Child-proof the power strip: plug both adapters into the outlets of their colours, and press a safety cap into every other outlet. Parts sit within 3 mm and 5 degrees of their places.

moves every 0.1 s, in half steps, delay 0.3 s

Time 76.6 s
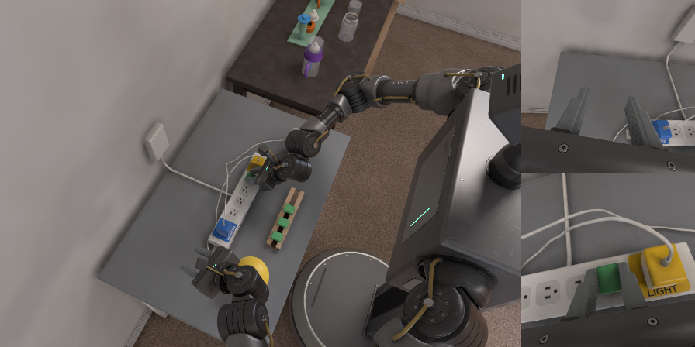C562 R494781401438574526540500592027e574720443 L459740317432558544554500584045e507699218

R501536502
R501540502
R500540500 L494504502
hold
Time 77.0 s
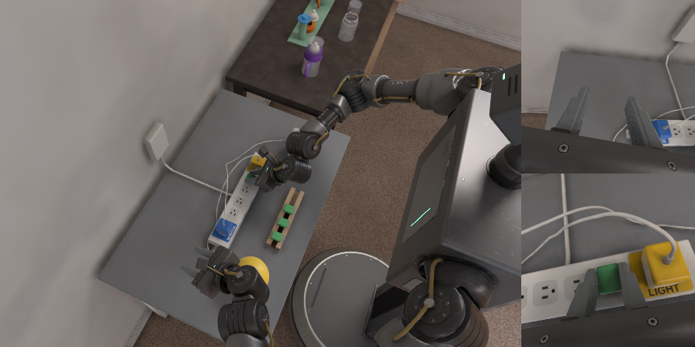C562 R494783401438574527540500592027e573719443 L459740317432558544555500584045e507699218

R500534500
R500524500
R500514500
R500504500
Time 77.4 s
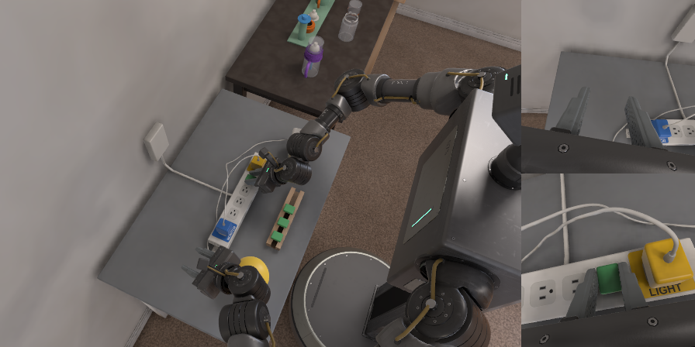C562 R494784401437573527540500592027e572718443 L459740317432558544555500584045e507699218

R500496500
R501494502
R501494502499500498500
hold
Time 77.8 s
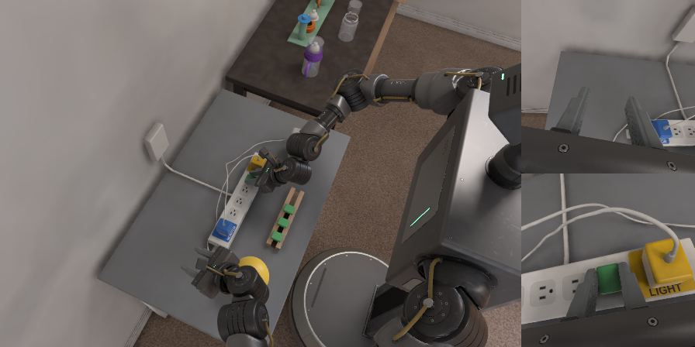C562 R494784401438573527540500592027e572719443 L459741317432558544554500584045e507699218

hold
L501500502
R502500499500500500500
hold
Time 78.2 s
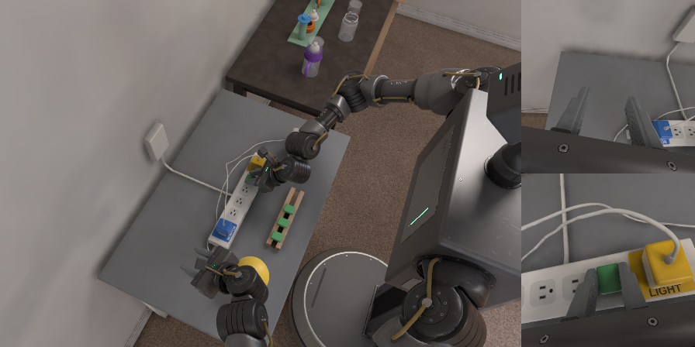C562 R494784401439574526539500592027e573720443 L458740317432558544554500584045e507699218

hold
hold
R500500500
hold
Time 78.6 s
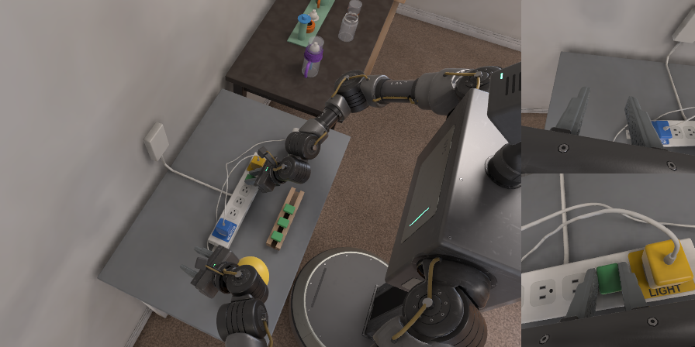C562 R494784401439574526540500592027e573720443 L458740317432558544554500584045e507699218

hold
hold
R500500500500500500511
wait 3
R504496499
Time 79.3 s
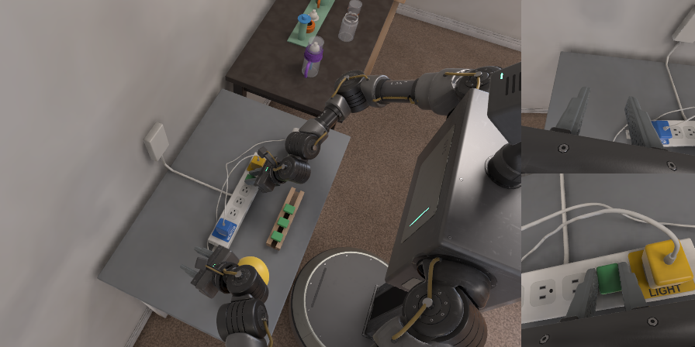C562 R494784401439574526540500592027e573720443 L458740317432558544555500584045e507699218

R518478491
R538464480
R562468459500500500503
R578484440500500500504
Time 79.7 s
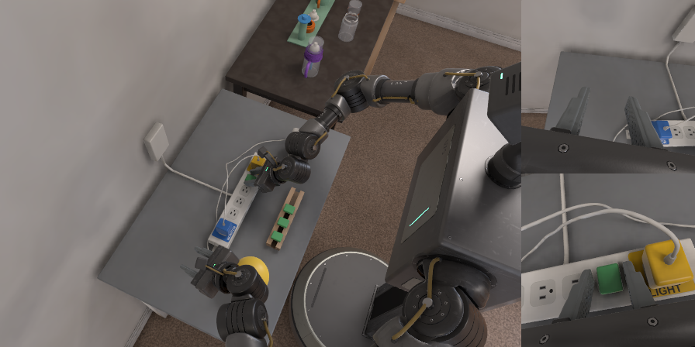C562 R494784401439574526539500592038e573720443 L458740317432558544555500584045e507699218

R587498428
R587502424
R584502427
R578502434
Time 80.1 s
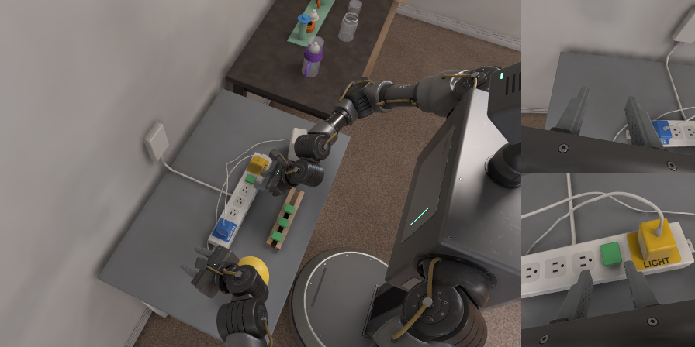C562 R505778394439574526539500592042e580726441 L458740317432558544555500584045e507699218

R561502451
R541502466500500500503
R519502482
R506502494
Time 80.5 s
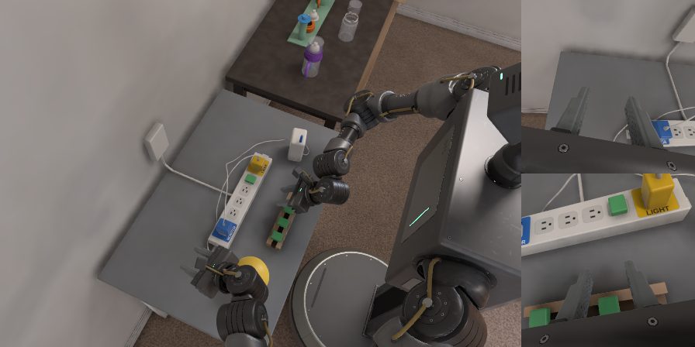C562 R521779379438574526539500592042e583733435 L458740317432558544554500584045e507699218

hold
hold
hold
hold
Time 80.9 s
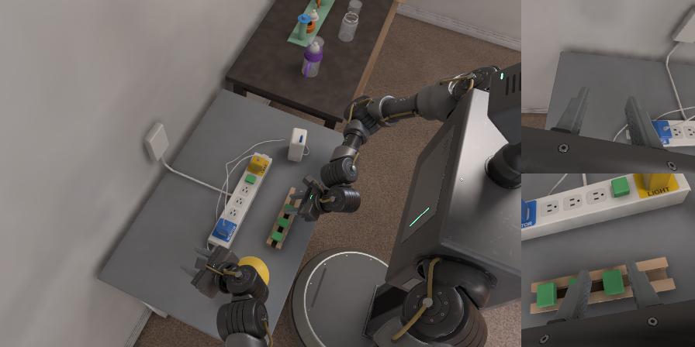C562 R527779375438574526539500592045e584735432 L458740317432558544554500584045e507699218

R502518499500502500500
R502536499
R500540500
R498532501
R500518500
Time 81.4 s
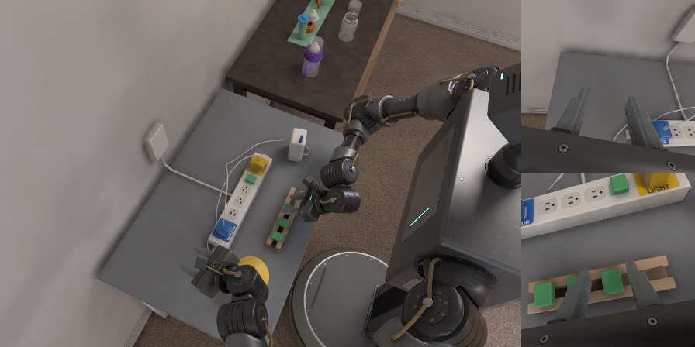C562 R527781375439574526540500592045e583735432 L458740317432558544554500584045e507699218

hold
hold
R500500500502500499460
R500500500502500499460
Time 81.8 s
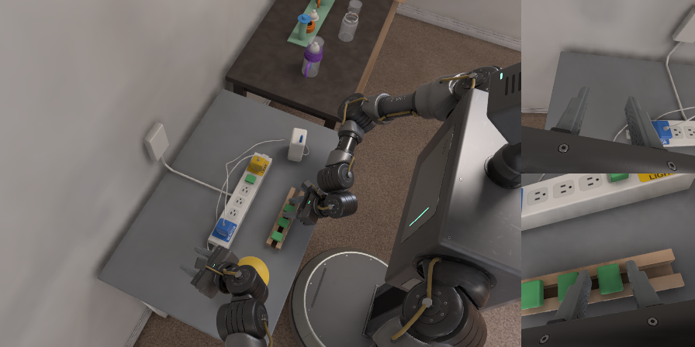C562 R527787375439574527540500592045e578732432 L458741317432558544554500584045e507699218

R500500500500500500460
R500500500500500500467
hold
hold
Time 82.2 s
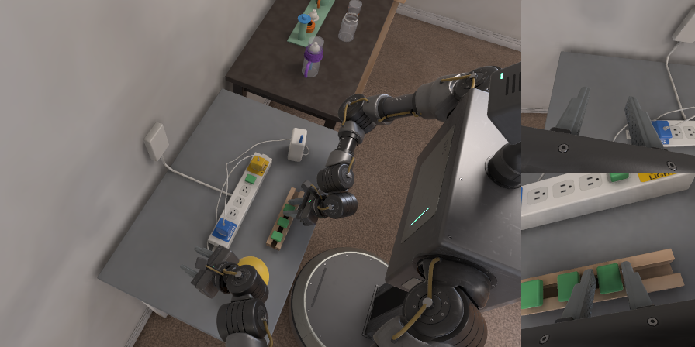C562 R527787375439574527540499592028e579732431 L458740317432558544554500584045e507699218

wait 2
R500480500498500501500
R497460503
R472456512
R443466525
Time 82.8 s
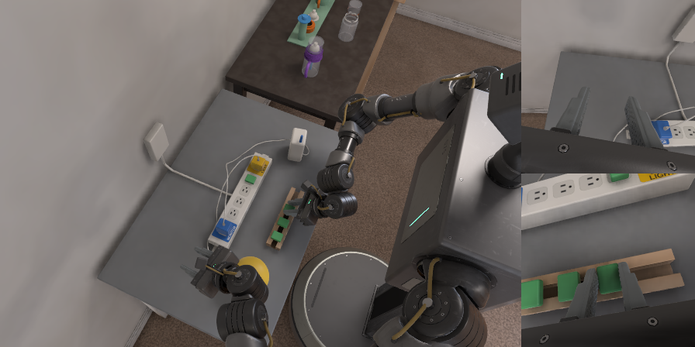C562 R527786375439574527540499592027e579732431 L458740317432558544554500584045e507699218

R419478533
R411488536
R411492536
R424494531
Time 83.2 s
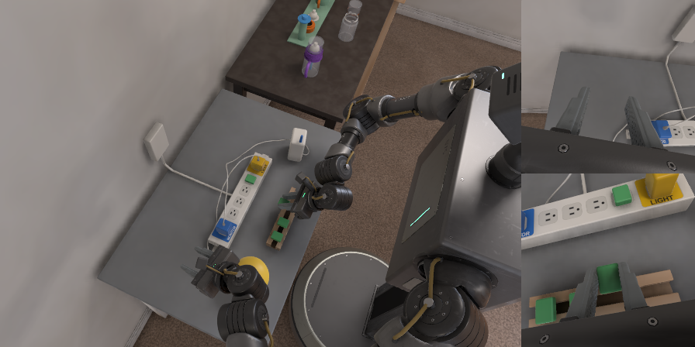C562 R520779378439575527540500592027e583734432 L459740317432558544554500584045e507699218

R442496523
R459496517
R479498507
hold
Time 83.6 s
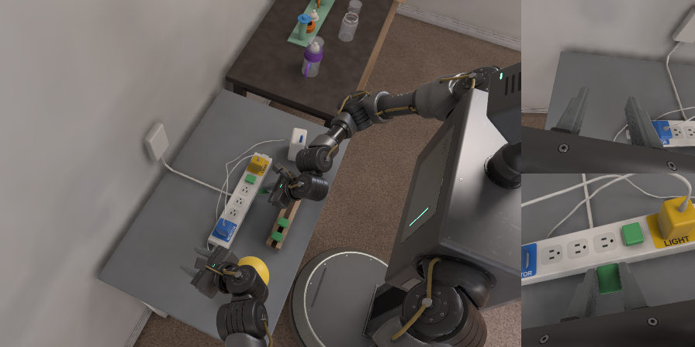C562 R502778385439574527540500592027e576730433 L458740317432558544554500584045e507699218

hold
hold
R484502508
R466506517
R454506521 L500500500
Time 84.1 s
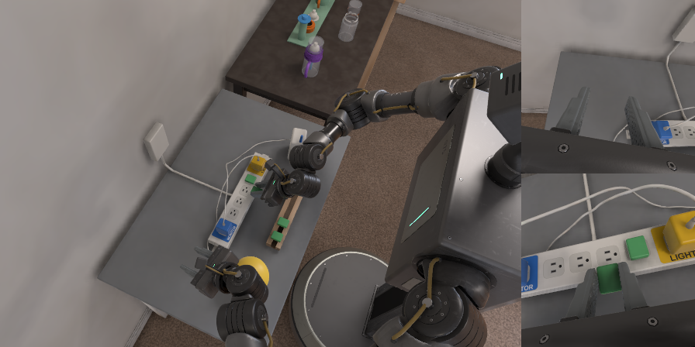C562 R500777386439574527540500592027e575728433 L458740317432558544554500584045e507699218

R456508520
R471508513
R486512507
R499516503
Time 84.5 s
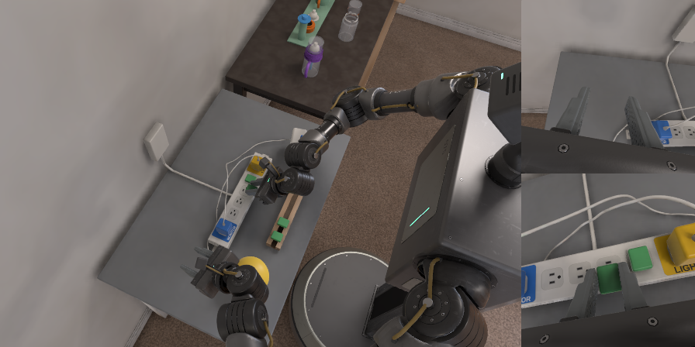C562 R493778389439574527540500592027e570724434 L458740317432558544554500584045e507699218

R501516502
R500512500
hold
hold
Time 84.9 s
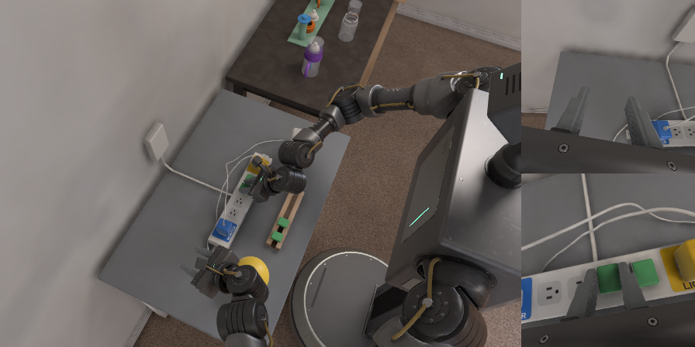C562 R490781390438574527540501592027e568722434 L458740317432558544554500584045e507699218

hold
R500518500e503504497
R500528500
R503536501
R501538502
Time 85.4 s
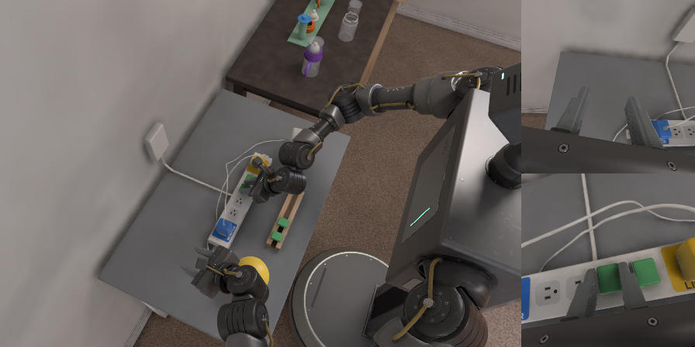C562 R490781390438574527540500592027e568722434 L459740317432558544554500584045e507699218

R501540502
R501536502
hold
hold
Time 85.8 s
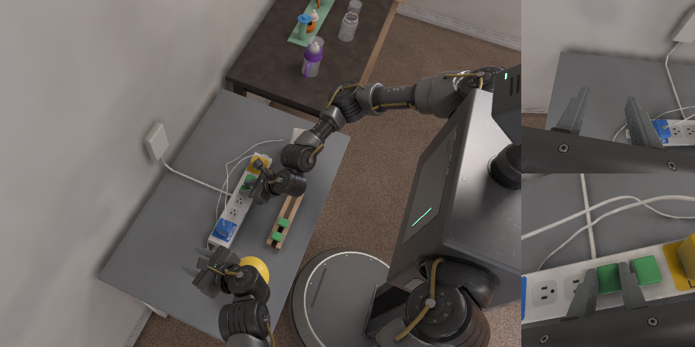C562 R490784390437573527540501591027e567721434 L459740317432558544555500584045e507699218

R503526501
R503514501
R503504501
R503496501
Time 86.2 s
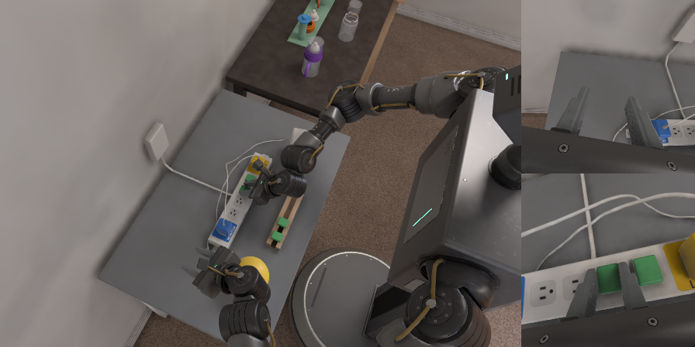C562 R490784390437572528540501591027e566721434 L459740317432558544555500584045e507699218

R501494502
hold
hold
hold
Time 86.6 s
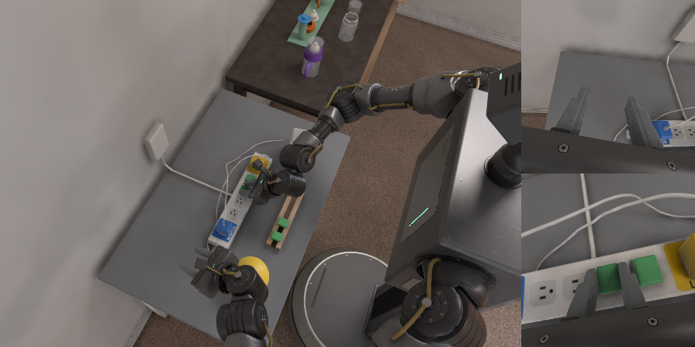C562 R490784390438574527540500592027e567722434 L458741317432559544554500584045e507699218

hold
R500500500
hold
hold
hold
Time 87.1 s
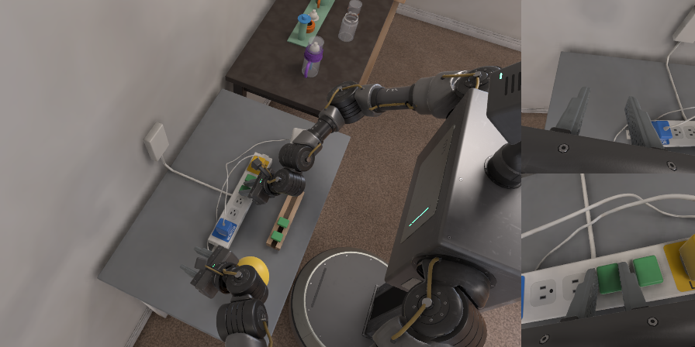C562 R490784390438574526540500592027e568722434 L458740317432558544554500584045e507699218

hold
hold
hold
hold
